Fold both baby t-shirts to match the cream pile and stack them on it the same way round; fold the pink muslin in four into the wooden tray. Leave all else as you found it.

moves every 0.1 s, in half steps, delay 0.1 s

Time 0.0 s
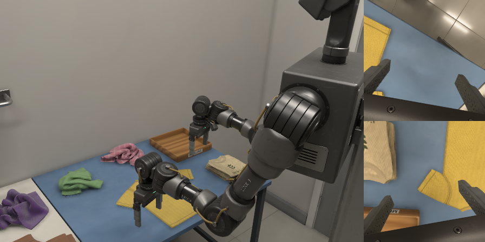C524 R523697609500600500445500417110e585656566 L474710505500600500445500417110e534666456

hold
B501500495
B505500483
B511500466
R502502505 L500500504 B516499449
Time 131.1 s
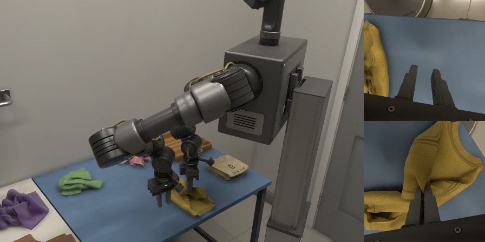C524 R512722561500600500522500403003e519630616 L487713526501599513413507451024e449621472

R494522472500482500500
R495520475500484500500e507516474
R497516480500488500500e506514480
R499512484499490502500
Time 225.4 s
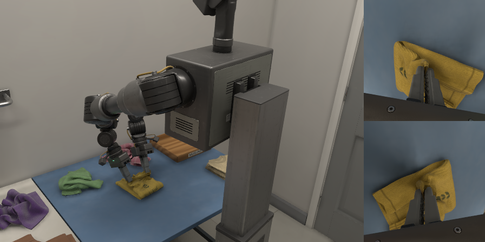C524 R465724597525586455564451442004e497624627 L447724579546586476441549564004e424626548

L500498500498500499500
R502498501498498499500
hold
R500500500
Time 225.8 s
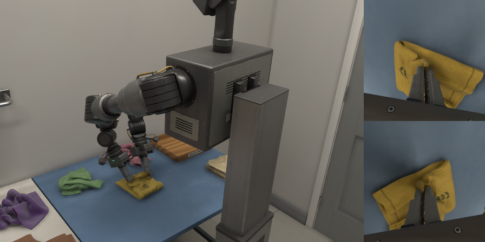C524 R465723597525585455565450443004e496624627 L447723579546585476441550563004e425626548

hold
hold
R502498501e503496513 Le488498496
Re504498518 L501498498
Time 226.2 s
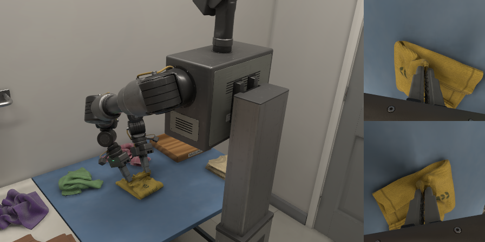C524 R465723597525585455565450442004e496624627 L447723579546585476441550563004e424625548

R502498501e505504521 Le480506490
Re505508521 Le481512488
Re506512523 Le479514489
Re505512525 Le477514488
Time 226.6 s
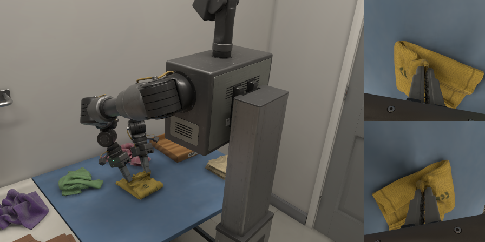C524 R465723597525586455565450442004e497625632 L447723579546585476441550563004e420627546

Re506514523 L500498500e477516488
Re506516523 Le480520487
Re506516523 Le479518489
Re506518523 Le479518489
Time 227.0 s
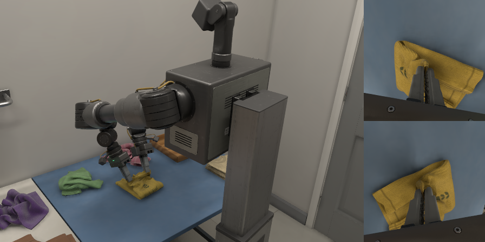C524 R465723597525586455565450442004e498629637 L447723579546585476441550563004e416631544

R500498500e507518522 Le480518490
Re506518519 Le482520491
Re503516515 Le486518493
Re504516513 Le488518494
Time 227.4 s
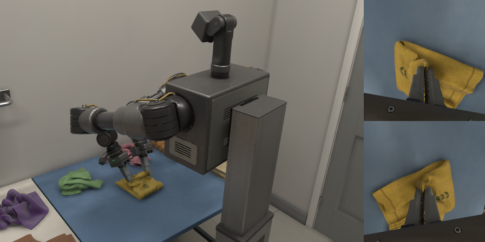C524 R465723597525586455565450442004e500632641 L447723579546586476441550563004e412635542

R500500500e503512511 L501500498e489514494
Re503510508 Le491512495
L500502500
Re503508504 Le496508498
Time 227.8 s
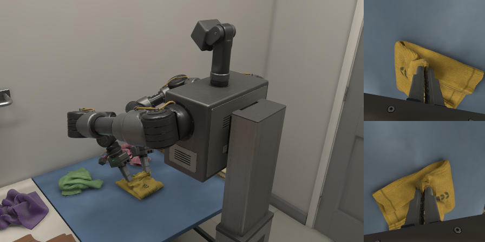C524 R465723597525586455565450442004e500634643 L447723579546585476441550563004e410637541

hold
hold
hold
hold
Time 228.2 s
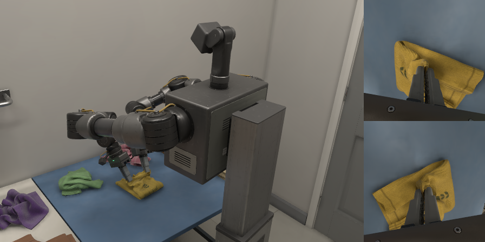C524 R465723597525585455565450442004e500635643 L447723579546585476441550563004e410638541

hold
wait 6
Le500482504
Le498466508
Le499460511
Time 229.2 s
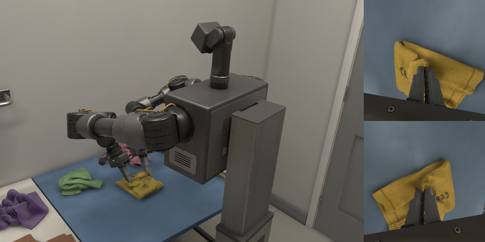C524 R465723597526585455565450442004e500635643 L447723579546585476441550563004e410635542

R500502500 L500500500e500466509
R495502506499500497500 L493500505499500497500e505480516
R489506512496500495500 L488504510496500495500e516492522
R482506518494500495500 L481506515494500495500e526496529
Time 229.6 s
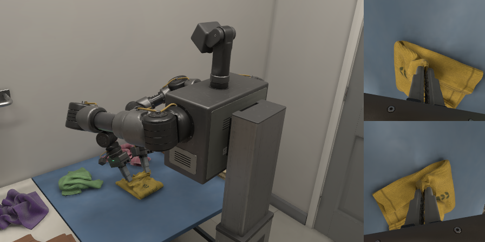C524 R464724598526585454564449443004e499635641 L447724580547585475441551563004e411630545

R481510519494500495500 L479508519494502495500e534500535
R483510520495500493500 L479508519494502495500
R485510517495500493500 L483508516494500495500
R486510513495500493500 L485510512494500495500
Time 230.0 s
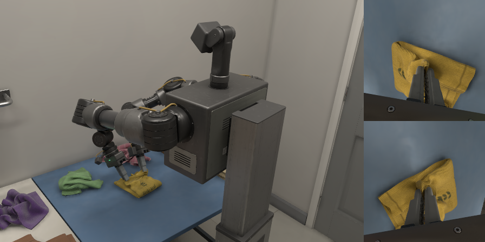C524 R461725601530581450562444445004e493636633 L443725583550582471444556561004e418631552

R486510513494500495500 L485510512494500495500
R489510512496498495500e477506452 L488510510494502495500
R492506512497498496500 L491506509496502495500
L497504505
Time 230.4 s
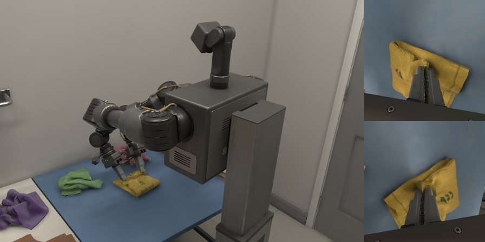C524 R458727604533578447560439448004e488637624 L440727586553578468447561559004e427635559

R499502502498500499500
hold
hold
hold
